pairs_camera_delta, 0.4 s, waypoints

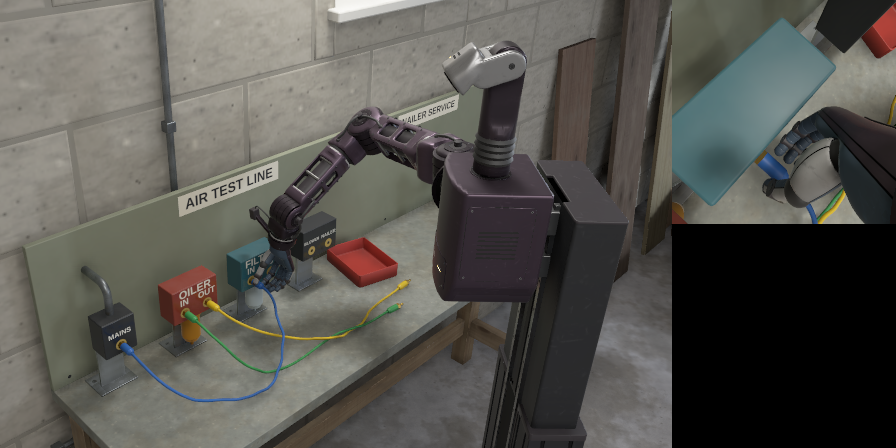R -177 138 1720, -56 83 1, 40 26 88, 25, tips 12 20 104, 18 58 105, 4 58 105, -10 58 102, -23 59 92. Base. Camera 1096, 3 -87 -48

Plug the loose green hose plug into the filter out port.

position x=+34 y=-11 z=-31 rotation rx=+1.4 ry=+0.8 rz=+3.4 grip=+5 thumb thumb_x=+0 thumb_y=-3 thumb_z=+0 index index_x=+0 index_y=+3 index_z=+0 middle middle_x=+0 middle_y=+3 middle_z=+0 ring ring_x=+0 ring_y=+3 ring_z=+0 little little_x=+0 little_y=+4 little_z=+0 | base forward=+0 left=+0 turn_left=+0.0
